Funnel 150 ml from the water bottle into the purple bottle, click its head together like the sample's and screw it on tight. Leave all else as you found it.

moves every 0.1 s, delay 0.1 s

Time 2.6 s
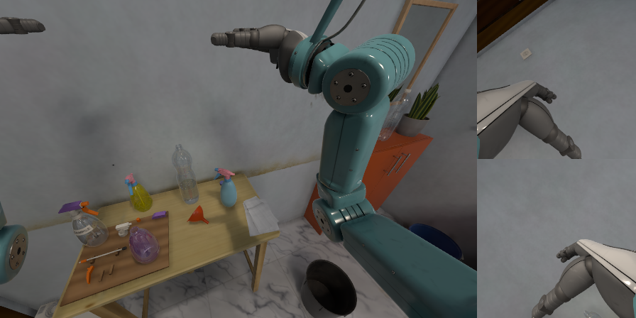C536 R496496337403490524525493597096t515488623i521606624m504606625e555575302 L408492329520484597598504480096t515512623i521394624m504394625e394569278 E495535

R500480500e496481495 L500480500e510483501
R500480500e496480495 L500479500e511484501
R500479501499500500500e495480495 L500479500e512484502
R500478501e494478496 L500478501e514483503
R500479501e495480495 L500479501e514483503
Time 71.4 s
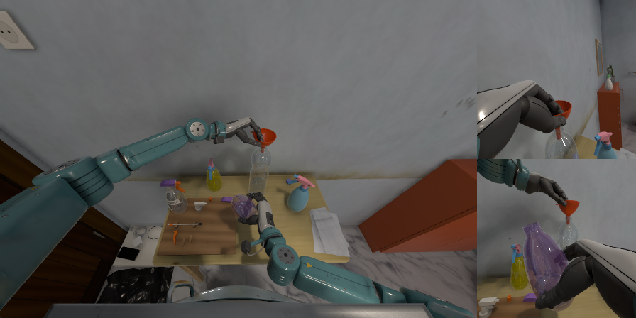C546 R509634320445564553541465584073t515500626i521588626m504589625e593607247 L519590359572568490450542424000t516461624i520448625m504447625e418568298 E500546

R526477508509513491500
R526477509510513491500
R527477511509513492500
R526476514508513493500
R525476517508514493500
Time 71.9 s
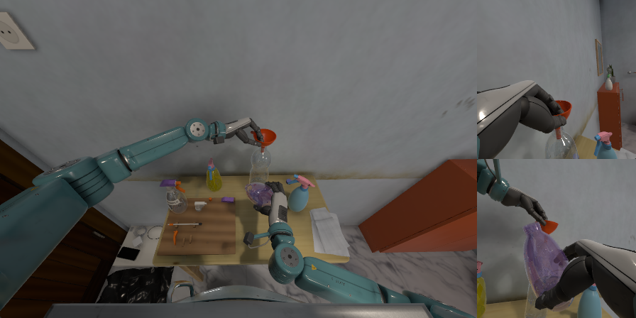C546 R524622326470561573552445566073t516500626i521588626m504589625e593607246 L519590359572568490450542424000t516461624i520448625m504447625e418568298 E500546

R525476519507515493500e492501512
R525476521507516493500e491501515
R524475523506516494500e489501517
R524475524506516495500
R524475525507516495500
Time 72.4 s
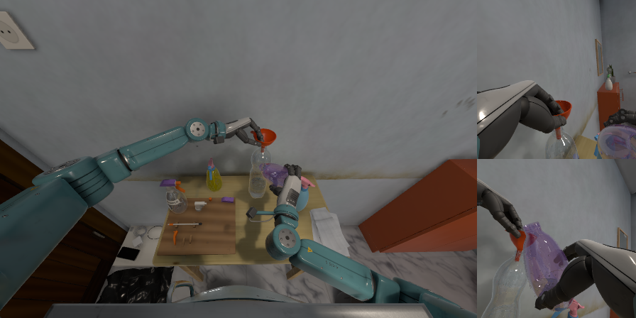C546 R538609336499553585559432543073t516500626i521587626m504589625e589608252 L519590359572568490450542424000t516461624i520448625m504447625e418568298 E500546

R524476525507516494500
R524476525506516494500
R524475525506515495500
R524475525506515495500t500515501
R523476524506516494500e490489526
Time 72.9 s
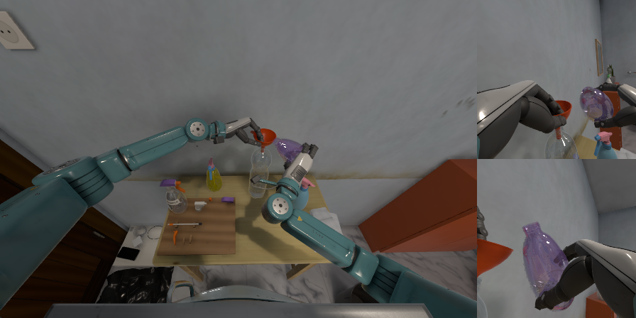C546 R552595350528541587561423517073t516500626i521587626m504589625e583606262 L519590359572568490450542424000t516461624i520448625m504447625e418568298 E500546

R521477524506515493500
R515480520505512490500
R506485515503508486500
R496491508501504484500
R490495504499501483500
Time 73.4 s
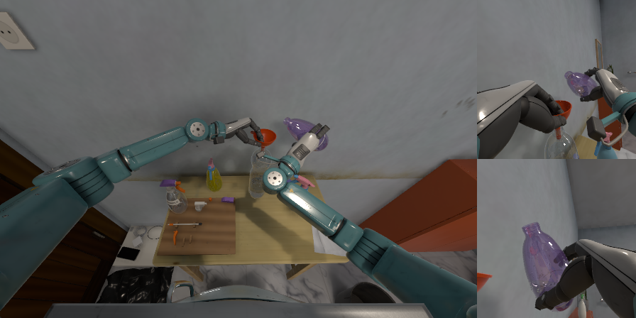C546 R562584361553527580549413496073t515500626i521587626m504589625e578601274 L519590359572568490450542424000t516461624i520448625m504447625e418568298 E500546

R488497501498500482500
R489497501498500482500
R491498501498500485500
R493498501498500488500
R496499500499500492500
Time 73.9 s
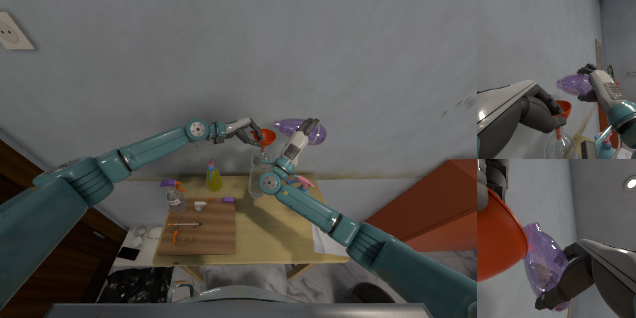C546 R557582362560511579520402498073t515500626i521587626m504588625e578600276 L519590359572568490450542424000t516461624i520448625m504447625e418568298 E500546

Rt500517500i500490499
hold
hold
Rt501519501i500489500m500494500
hold
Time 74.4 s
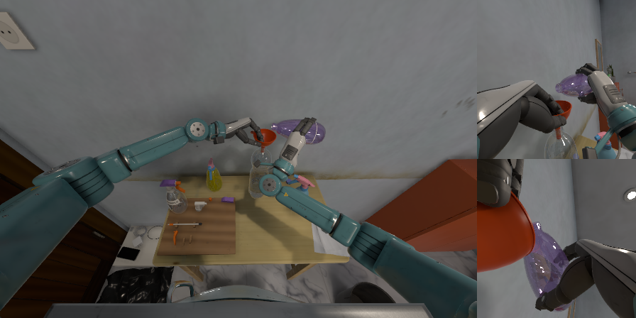C546 R556581362561507579513401499073t515500625i521587625m504588625e579599276 L519590359572568490450542424000t516461624i520448625m504447625e418568298 E500546

hold
hold
hold
hold
hold
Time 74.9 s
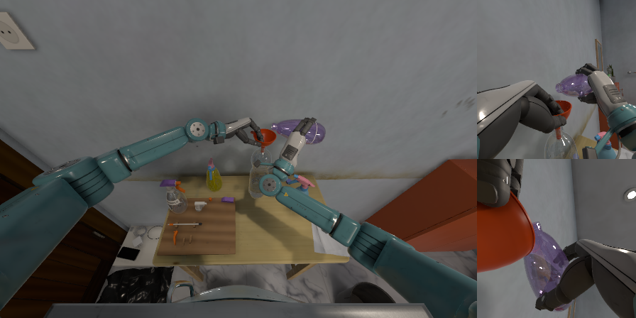C546 R556581362561507579513401499073t515500625i521586626m504588625e579599276 L519590359572568490450542424000t516461624i520448625m504447625e418568298 E500546

hold
hold
hold
hold
hold
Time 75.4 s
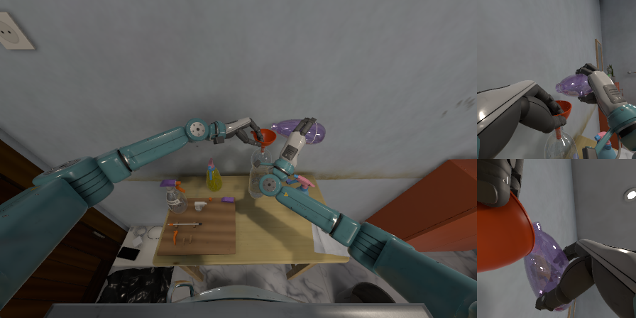C546 R556581362561507579513401499073t515500625i521586626m504588625e579599276 L519590359572568490450542424000t516461624i520448625m504447625e418568298 E500546

hold
hold
hold
hold
hold
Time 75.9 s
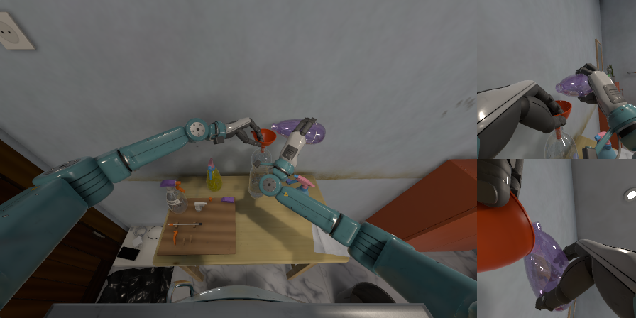C546 R556581362561507579513401499073t515500625i521586626m504588625e579599276 L519590359572568490450542424000t516461624i520448625m504447625e418568298 E500546

hold
hold
hold
hold
hold
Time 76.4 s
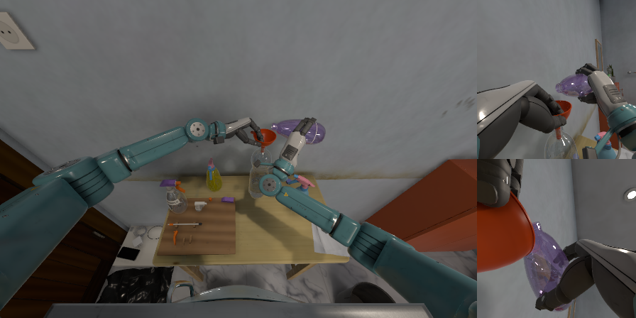C546 R556581362561507579513401499073t515500625i521586626m504588625e579599276 L519590359572568490450542424000t516461624i520448625m504447625e418568298 E500546

hold
hold
hold
hold
hold
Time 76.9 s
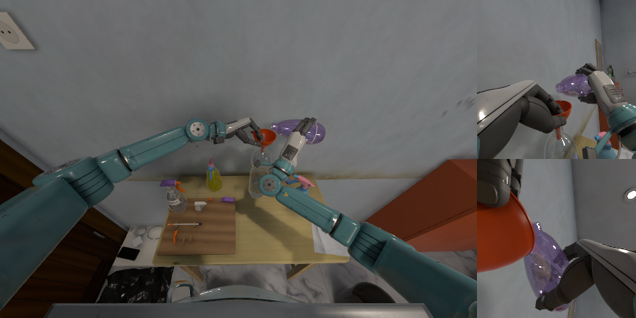C546 R556581362561507579513401499073t515500625i521586626m504588625e579599276 L519590359572568490450542424000t516461624i520448625m504447625e418568298 E500546

hold
hold
hold
hold
hold
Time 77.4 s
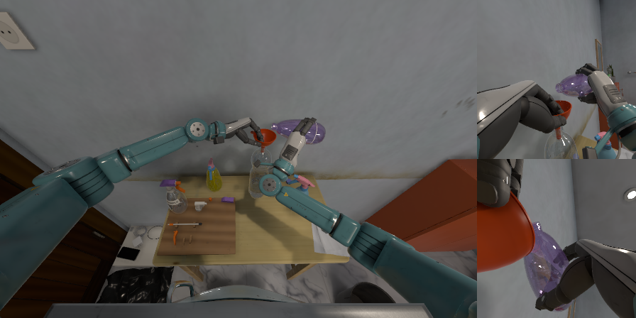C546 R556581362561507579513401499073t515500625i521586626m504588625e579599276 L519590359572568490450542424000t516461624i520448625m504447625e418568298 E500546

R500499502500500498500
R501498503500499495500
R501498503500499493500
R500499501500500494500
R499500500500500495500
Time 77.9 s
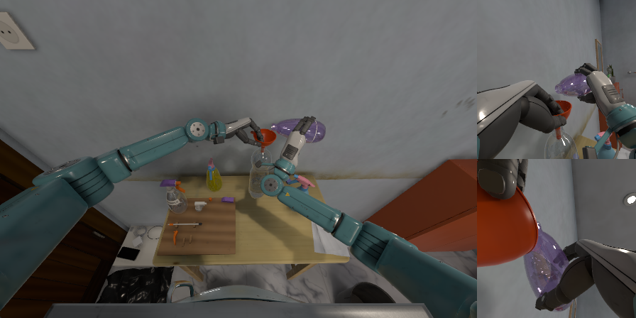C546 R556581363561504579508400499072t515500625i521586626m504588625e580599276 L519590359572568490450542424000t516461624i520448625m504447625e418568298 E500546

R499499500500500495500
R500499500499500496500
R500498500499500497500
R500498500500500497500
hold
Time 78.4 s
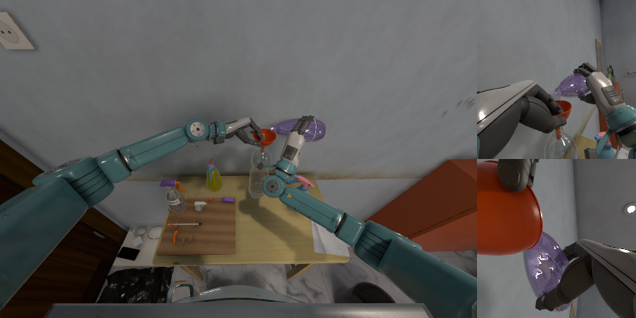C546 R556580363561500579500400500073t515500625i521586626m504588625e582598276 L519590359572568490450542424000t516461624i520448625m504447625e418568298 E500546

R500499500500500498500
hold
R499499500500500499500
R499499500
hold
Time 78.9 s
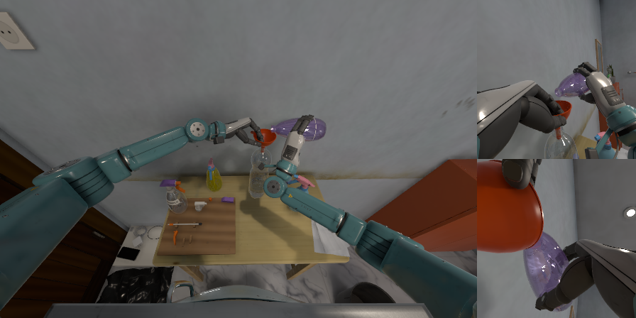C546 R556580363561497579496400500072t515500625i521586626m504588625e582598276 L519590359572568490450542424000t516461624i520448625m504447625e418568298 E500546

hold
hold
hold
hold
hold
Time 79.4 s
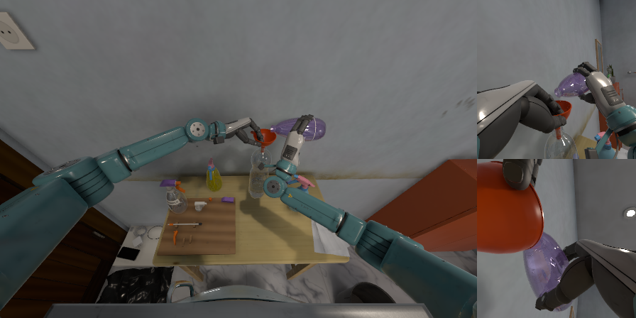C546 R556580363561497579496400500072t515500625i521586626m504588625e582598276 L519590359572568490450542424000t516461624i520448625m504447625e418568298 E500546

hold
hold
hold
hold
hold
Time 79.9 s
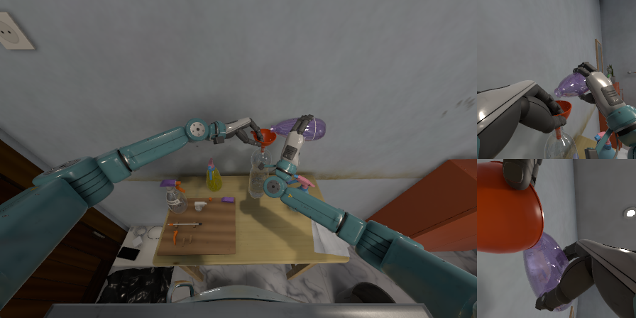C546 R556580363561497579496400500072t515500625i521586626m504588625e582598276 L519590359572568490450542424000t516461624i520448625m504447625e418568298 E500546

hold
hold
hold
hold
hold
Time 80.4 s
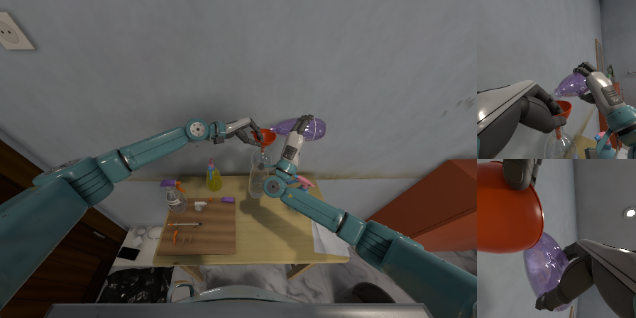C546 R556580363561497579496400500072t515500625i521586626m504588625e582598276 L519590359572568490450542424000t516461624i520448625m504447625e418568298 E500546

R501501499500500503500
R501503499500500506500e497500502
R501503500501500508500
R501502500501500507500
R500501500500500506500
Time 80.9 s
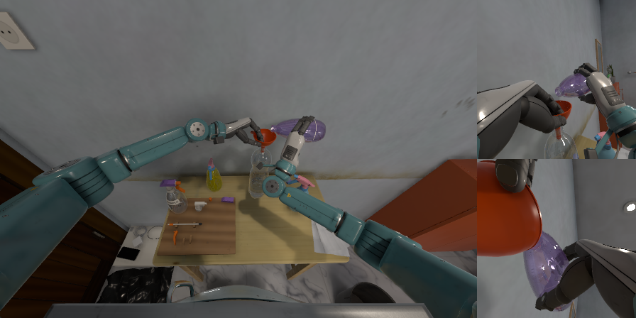C546 R556581363561501579503400499072t515500625i521586626m504588625e581598277 L519590359572568490450542424000t516461624i520448625m504447625e418568298 E500546

R500500500500500504500
hold
hold
hold
hold
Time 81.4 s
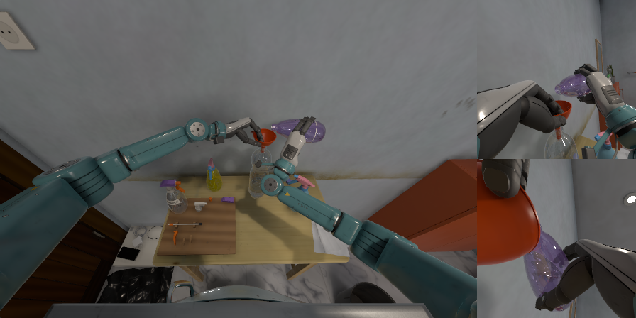C546 R556581363561505579509400499072t515500625i521586626m504588625e580598277 L519590359572568490450542424000t516461624i520448625m504447625e418568298 E500546

hold
hold
hold
hold
hold
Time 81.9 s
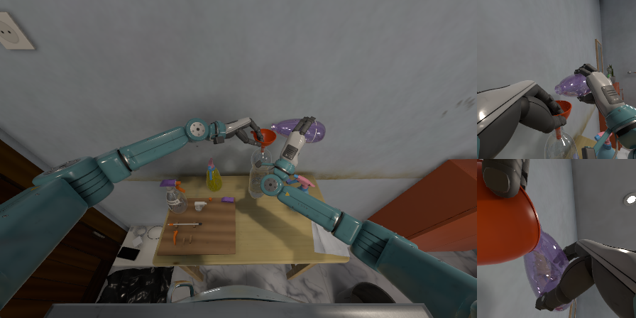C546 R556581363561504579509400499072t515500625i521586626m504588625e580598277 L519590359572568490450542424000t516461624i520448625m504447625e418568298 E500546

hold
hold
hold
hold
hold
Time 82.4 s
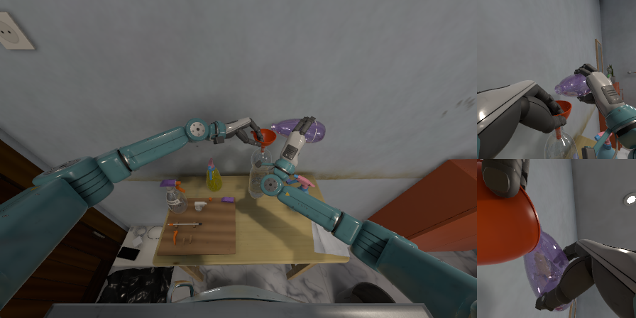C546 R556581363561504579509400499072t515500625i521586626m504588625e580598277 L519590359572568490450542424000t516461624i520448625m504447625e418568298 E500546

hold
hold
hold
hold
hold
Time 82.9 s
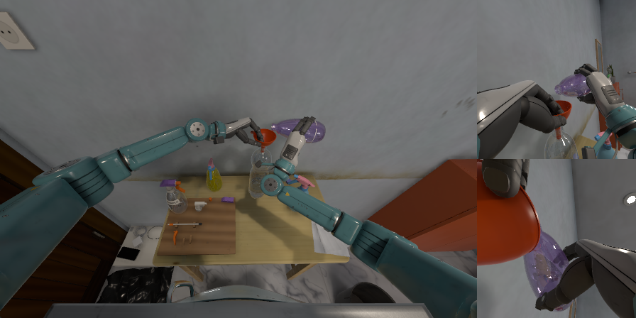C546 R556581363561504579509400499072t515500625i521586626m504588625e580598277 L519590359572568490450542424000t516461624i520448625m504447625e418568298 E500546

hold
hold
hold
hold
hold
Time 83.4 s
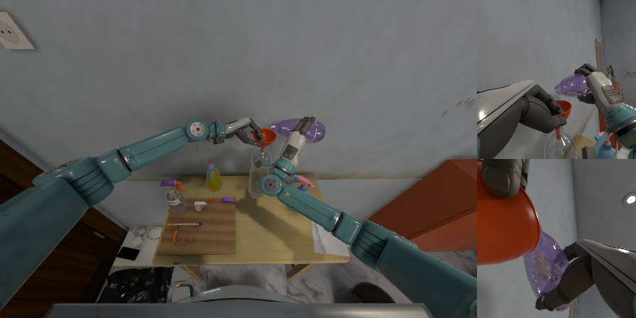C546 R556581363561504579509400499072t515500625i521586626m504588625e580598277 L519590359572568490450542424000t516461624i520448625m504447625e418568298 E500546

hold
hold
hold
hold
hold
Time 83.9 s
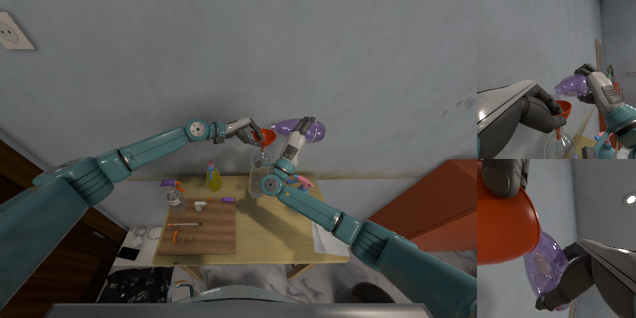C546 R556581363561504579509400499072t515500625i521586626m504588625e580598277 L519590359572568490450542424000t516461624i520448625m504447625e418568298 E500546

hold
hold
hold
hold
hold
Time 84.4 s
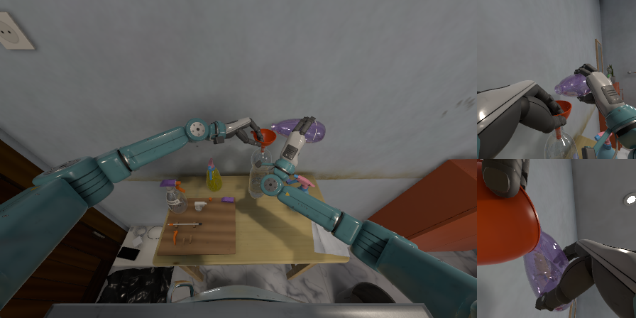C546 R556581363561504579509400499072t515500625i521586626m504588625e580598277 L519590359572568490450542424000t516461624i520448625m504447625e418568298 E500546

hold
hold
hold
hold
hold
